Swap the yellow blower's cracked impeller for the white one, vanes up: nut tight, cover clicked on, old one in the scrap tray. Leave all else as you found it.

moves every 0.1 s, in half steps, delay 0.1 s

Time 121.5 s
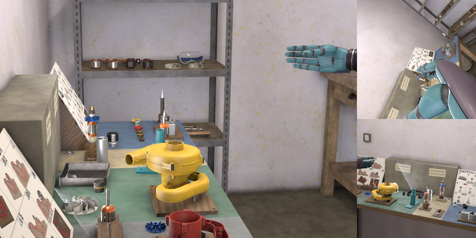C514 R587551652402497482482506598096t515488623i521606624m504606625r487607622l472604602e629468631

hold
B504498500
B514492500
R497500500 B528484500
B540478500
B548474500
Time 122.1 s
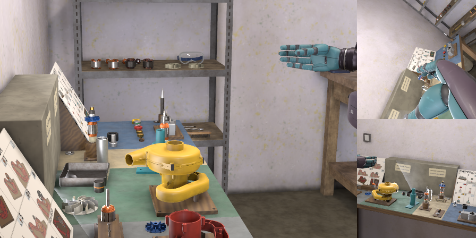C514 R577550656402497482482506598096t515488623i521606624m504606625r487607622l472604602e618468635

B551472500
B548473500
B539478500
B528485500
B514492500
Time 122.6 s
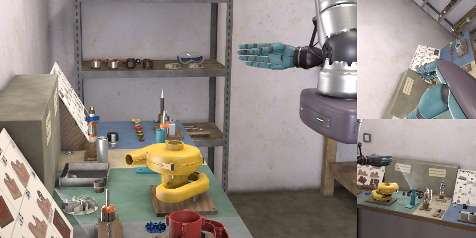C514 R551551665402497482482506598096t515488623i521606624m504606625r487607622l472604602e594468643

hold
hold
hold
hold
hold
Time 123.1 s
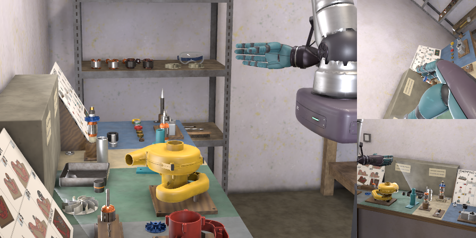C514 R551550664402497482482506598096t515488623i521606624m504606625r487607622l472604602e593468643

hold
hold
hold
Rm500497500
Ri498500500m500480498r500487501l500497502
Ri496500500m501453483r500460494l502476507
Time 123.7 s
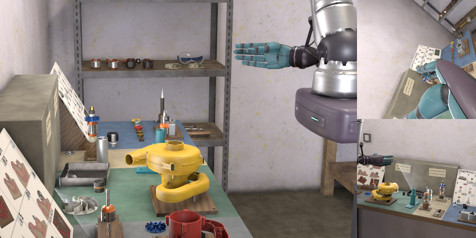C514 R551550665402497482482506598096t515488623i521606624m504599625r487603622l472604603e593468643

Ri495500500m502445459r502440468l506444494
Rm502462455r503450451l507440465
Ri498500500m501486468r503477455l504464454
Rl501492468
Rl500501486
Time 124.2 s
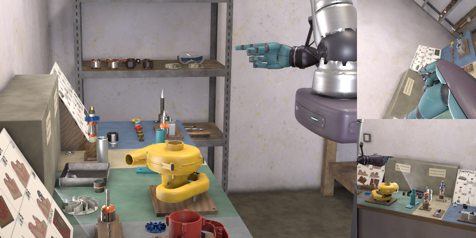C514 R551550665402497482482506598071t515488623i516605624m506544575r490540569l478538565e593468643

Rr500500497
Rl501500497e484502501
Re465506500
Re446512500
Re435516500
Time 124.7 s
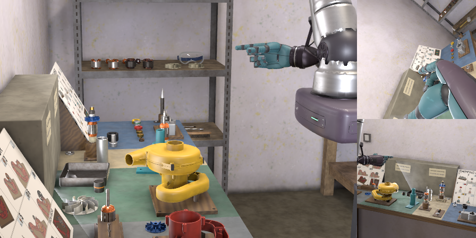C514 R551550665402497482482506598072t515488623i515606624m506544574r490540567l479539560e589468643

Re431520501
Re426522499
Re424526499
Re421532499
Re419536498
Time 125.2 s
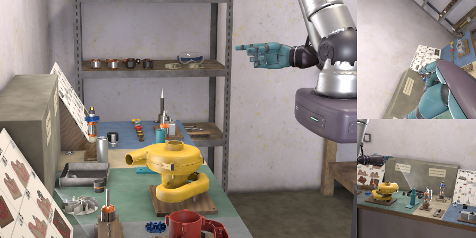C514 R551551665402497482482506598072t515488623i515606624m506544574r490540566l479539560e574473643

Rt500502501i500498501e421538496
R486498502t500512501i500489501e437524481
R466496504500502500500i500488501e459502461
R437494508500504497500t500513501i500487500
R413494509499506490500i500495500
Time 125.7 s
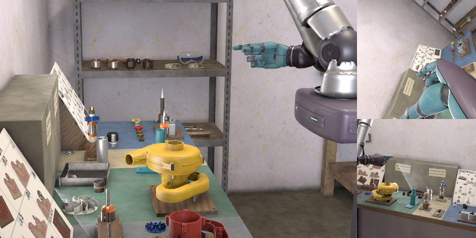C514 R546550666402498482482506598052t515501626i515592625m506544574r490540566l479539560e562476638

R390494510501512483500t500503499i500497500
R377496507501516475500t500512501i500482500m501500498r500501498l500500499
R395498501500516476500t500501500i500497500m501500500r500500499
R428500498498512483500t500499499i500503500l500501500
R462502497498508489500t500496499m500500501r500500501l500500501
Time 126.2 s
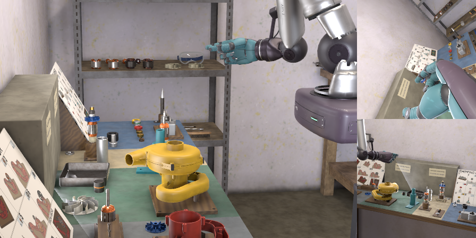C514 R525550667401511490491507599042t515507625i515584626m507544574r490540565l479539559e568465614

R476504500499506493500
R480504499500504494500
R482504498500504494500
R480502496500504494500
R482502498500504494500
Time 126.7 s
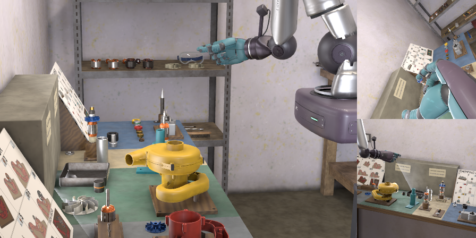C514 R520551667401515493495508600045t515505624i515588625m506544574r490540566l479539560e571463610

R482502498500504494500
R482504498
R486520499495504494500e466514471
R490536504491506490500e406544432
R487526504495506491500e364580375
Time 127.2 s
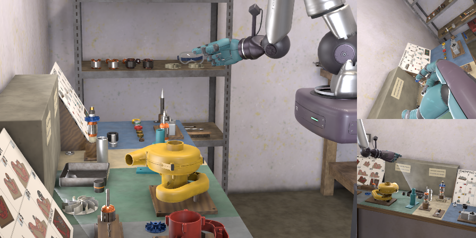C514 R517554667402519496498511599045t515505624i515588625m506544574r490540566l479539560e566465605

R479494498503502494500e355614326
R479484495506502497500e360652311
R482486492504502499500e373688318
R482490489504502499500e392722336
R481494488504502499500e423722362
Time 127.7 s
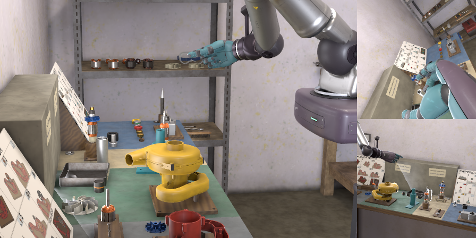C514 R513555667403524498500510600045t515505624i515588625m506544574r490540566l479539560e538496571

R481498488503502497500e454704393
R483502491e473686419
R485506492500502497500e490656441
R483508494500504497500e505612455
R485508495e510570464
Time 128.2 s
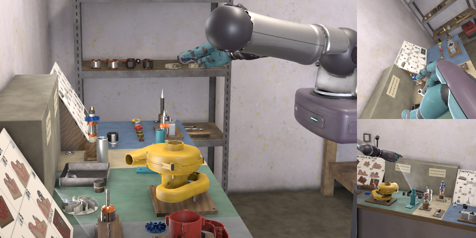C514 R509555664403526499502508600045t515505624i515588625m506544574r490540566l479539560e532532554

R486508494500504497500e516542470
R487508495500504497500e517520477
R486508494502504496500e519510477
R486508494500504494500e519504477
R481522479499506490500e538508455
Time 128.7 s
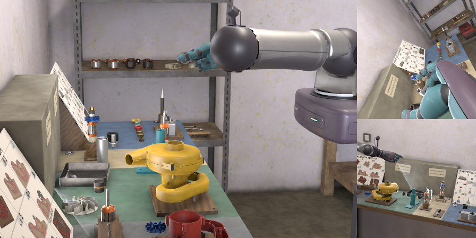C514 R506557663404528502504508600045t515505624i515588625m506544574r490540566l479539560e535537549

R471548456499512482500e573510423
R472574431501516475500e608512393
R484588414501520469500e633522384
R504592407501520469500e644522394
R519592407500522467500e640486416
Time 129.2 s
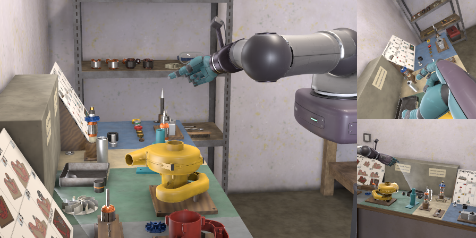C514 R502572650411544511516507599045t515505625i515588625m506544574r490540566l479539560e555540530

R531592409501522469500e627430441
R538590411500520467500e605378467
R544582414501518472500
R543576420500514476500
R541564433501510483500
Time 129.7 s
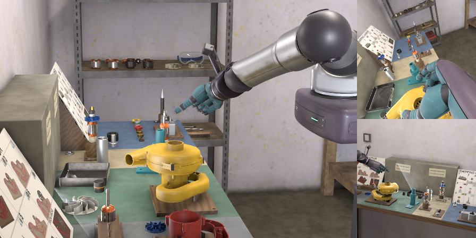C514 R509590632424561523530501595045t515505625i515588625m506544574r490540566l479539560e576523522

R535550449
R524534467
R515518484
R507508496499500499500
hold
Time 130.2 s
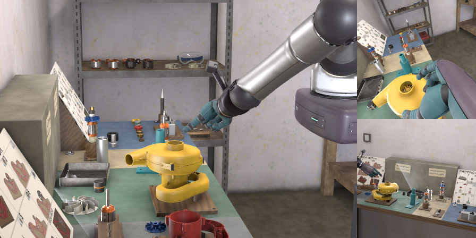C514 R514597625427564525532500595045t515505625i515588625m506544574r490540566l479539560e581519521

hold
hold
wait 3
R504500504
hold
hold
